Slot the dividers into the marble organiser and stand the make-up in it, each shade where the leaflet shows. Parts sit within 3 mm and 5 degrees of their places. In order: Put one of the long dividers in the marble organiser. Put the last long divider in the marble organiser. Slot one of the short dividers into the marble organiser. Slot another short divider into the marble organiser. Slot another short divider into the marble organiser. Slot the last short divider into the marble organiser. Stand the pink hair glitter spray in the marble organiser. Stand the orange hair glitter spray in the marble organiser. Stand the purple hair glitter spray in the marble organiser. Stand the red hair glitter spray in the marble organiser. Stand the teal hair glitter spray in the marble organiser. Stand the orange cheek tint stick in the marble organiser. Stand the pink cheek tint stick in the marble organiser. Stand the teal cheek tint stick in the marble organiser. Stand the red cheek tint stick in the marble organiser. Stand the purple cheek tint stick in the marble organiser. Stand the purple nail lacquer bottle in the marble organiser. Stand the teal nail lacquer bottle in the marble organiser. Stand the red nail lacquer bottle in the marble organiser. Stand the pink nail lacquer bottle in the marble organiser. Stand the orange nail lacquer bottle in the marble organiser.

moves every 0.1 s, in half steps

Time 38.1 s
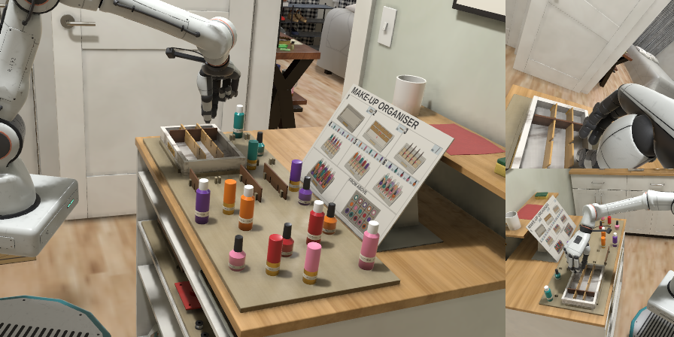C524 R481631639500600508508492599015t521548676i534585678m509585678r486557593l469556584e388546574

R533496441499534498500
R533498441499534498500
R533498441499536498500
R533498441499536498500
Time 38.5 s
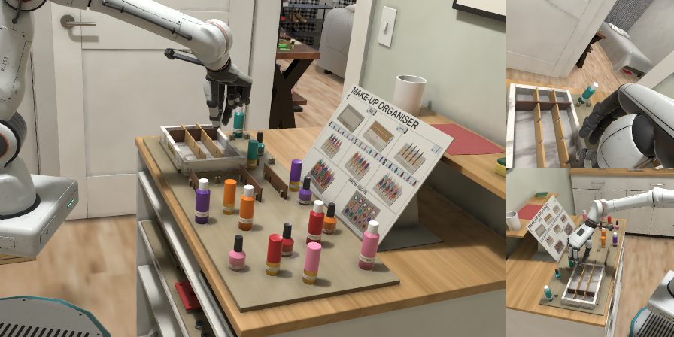C524 R489631627502600508534492594015t521548676i534585678m509585678r486557594l469556584e384545571

R531500443496534498500
R531498443496536498500
R531498443499536498500
R533500441499536498500
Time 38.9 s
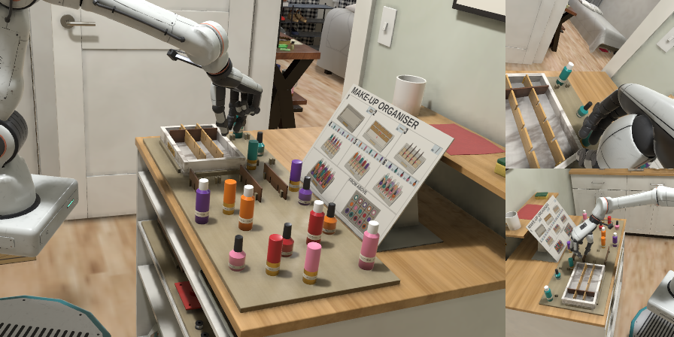C524 R497631614503600507559493581015t521548676i534585678m509585678r486557594l469556584e381544569

R534504440499536498500
R533508441498536497500
R534512440496536498500
R534518440497536500500
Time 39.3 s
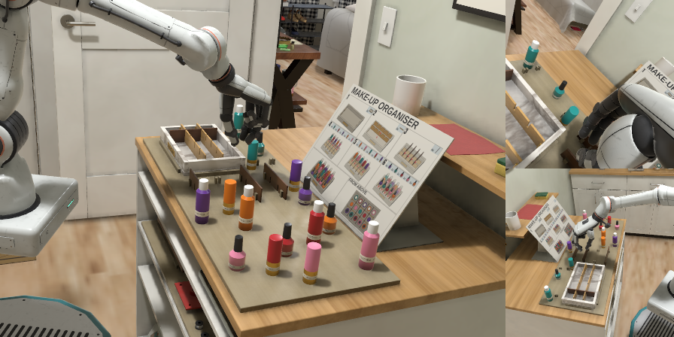C524 R504633603505600505576493564015t521548676i534585678m509585678r486557594l469556584e380544568

R536528439499536498500
R531540448498532497500
R524552456496530498500
R515552473496524498500
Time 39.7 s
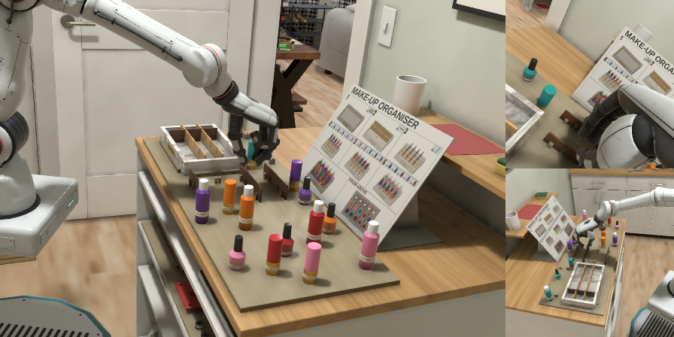C524 R512643590505600504591494541015t521548676i534585678m509585678r486557594l469556584e383544567

R506544488496518498500
R499526498
R498508501499502498500
hold
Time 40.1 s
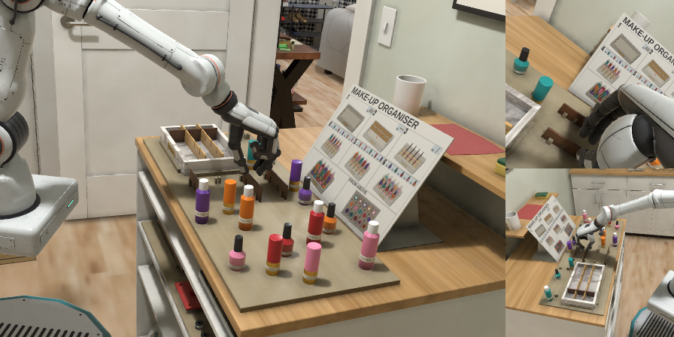C524 R513647590506600502593493535015t521548676i534585678m509585678r486557594l469556584e385545568

R497498500
hold
hold
R497500500
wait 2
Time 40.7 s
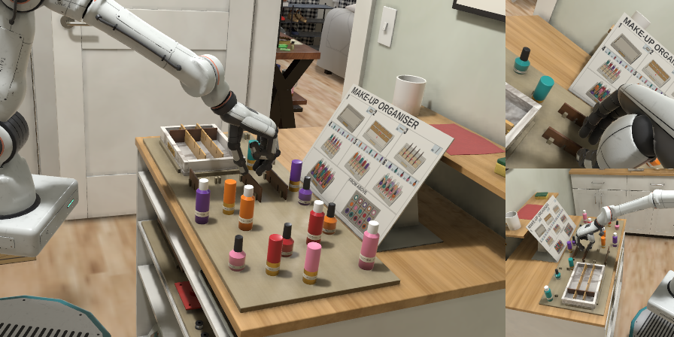C524 R512648590506600502593493535015t521548676i534585678m509585678r486557594l469556584e385545568

hold
R500512500t500504500i500495500m500495500
R500526500
R500530500t500504500i500495500m500495500
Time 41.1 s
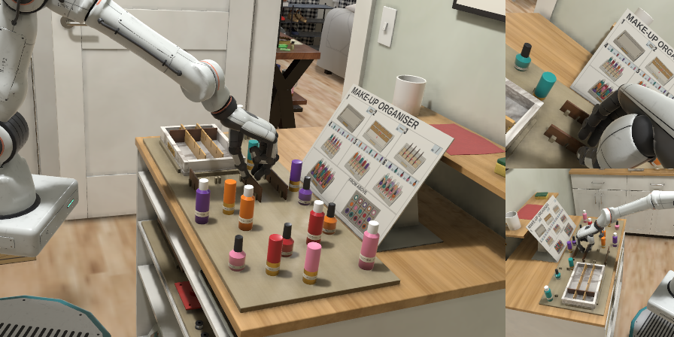C524 R513652590506600502593493535008t521552676i534580678m509580678r486557594l469556584e386545568

R499520498t500504500i500495500m500495500
R497512500t500504500i500495500m500495500
R497504500t500504500i500495500m500495500
Rt500502499i500499499m500499499
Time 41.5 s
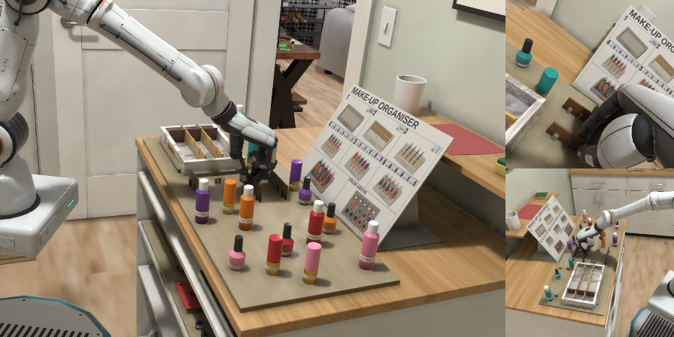C524 R513654590506600502593493535001t521554677i534576679m509576679r486557594l469556584e388546568

Rt501505498i499498499m499498498r500500498l501500498
Rt501509497i499497498m499496497r500500496l501501496
Rt501509497i499496498r500500496
Rt501509497i499495498m500495498r500500496l501501496
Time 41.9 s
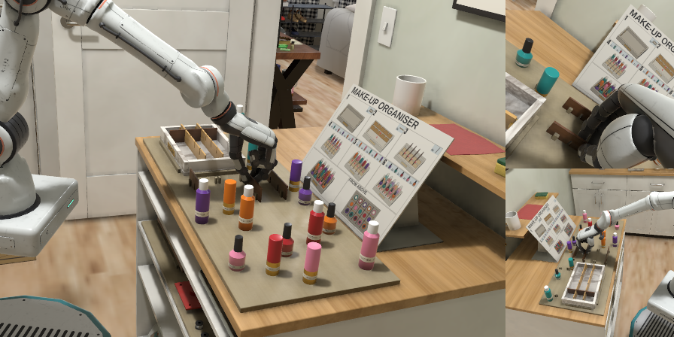C524 R513654590506600502593493535000t521555676i534576678m509577678r486557590l470556581e388546568

R499494498r500500496l501501497
R499478498r500501496l501501497
R496458498r500501496l500501497
R496446498
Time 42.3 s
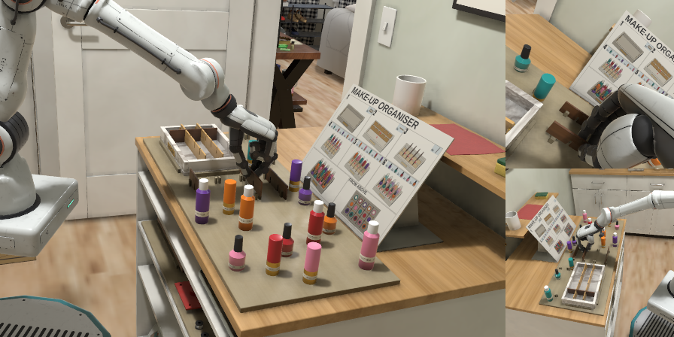C524 R512648590506600502593493535000t521555676i534576678m509576678r486558584l470558576e385545568

R499448498i499496499r500501496l500501497
R500466500
R499488498r499501497l500501497
hold
Rr499502498
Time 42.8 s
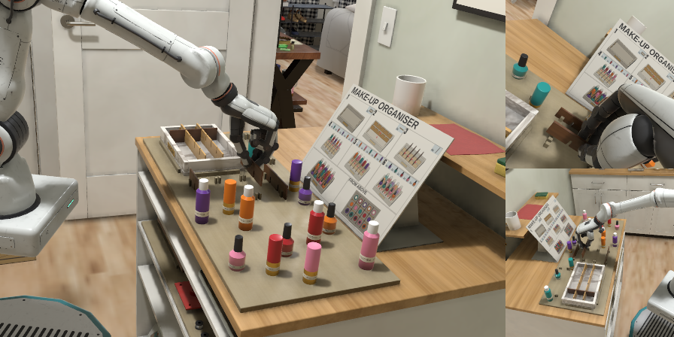C524 R512643590506600502593493535000t521555676i534576678m509576678r486559580l469559572e383544568

R497494500500502500500
R497470502500510500500
R495444506500520500500
R489432516500526500500
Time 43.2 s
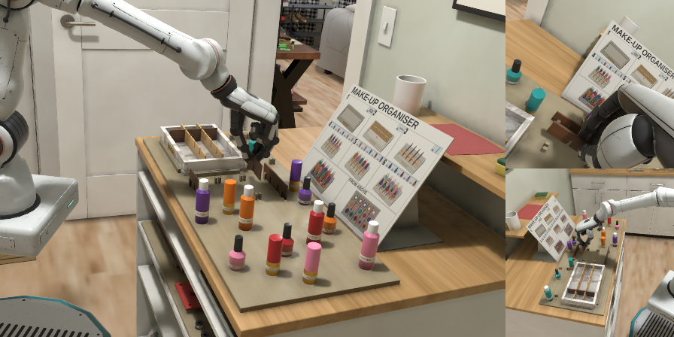C524 R512637590506600502596493528000t521555676i534576678m509576678r485560579l469559572e379544568

R483432524500530500500
R476438534500532500500
R471446541498532501500
R467456549498534501500
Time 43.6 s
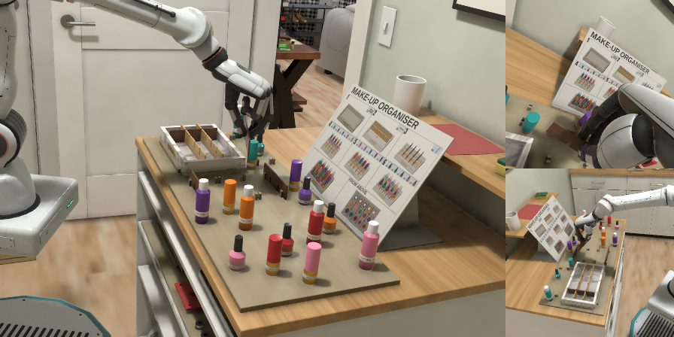C524 R507624597507600501600493504000t521555676i534576678m509576678r485560579l469559572e371542569

R463466554498536501500
R461476558498538501500
R461482561498538501500
R460488559498538501500
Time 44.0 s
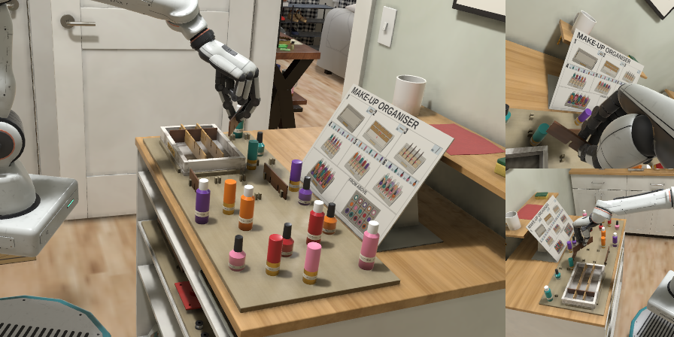C524 R499618609508600499597492475000t521555676i534576678m509576678r485560579l469559572e368542570

R460492559498538501500
R461498558498536501500
R460502559500536503500
R458506560500538503500
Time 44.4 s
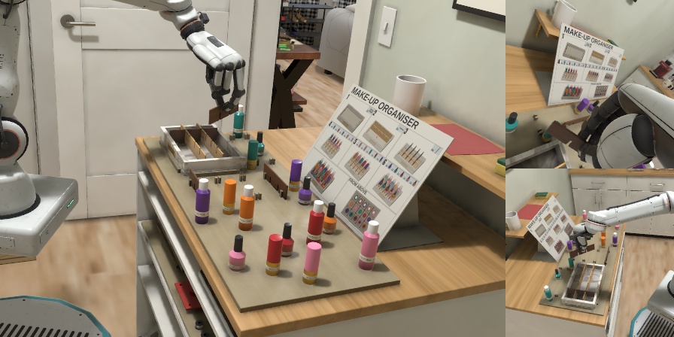C524 R491617622508600497585491449000t521555676i534576678m509576678r485560579l469559572e373543575

R460510559500538503500
R460514559500536503500
R458520560501536504500
R458528560501538504500
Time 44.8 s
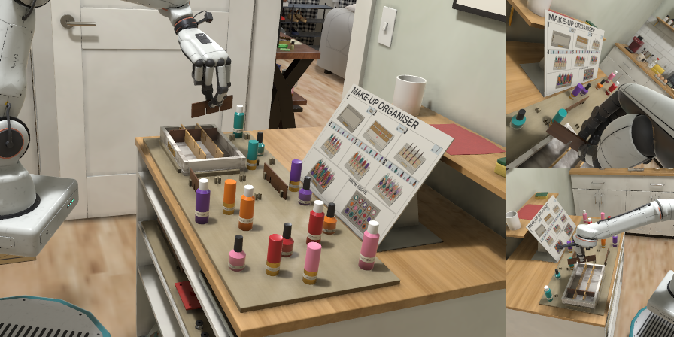C524 R483618633508600496570492429000t521555676i534576678m509576678r485560579l469559572e380546585

R460540556500538503500
R465554550500536503500
R471568538501534504500
R482570522501528504500
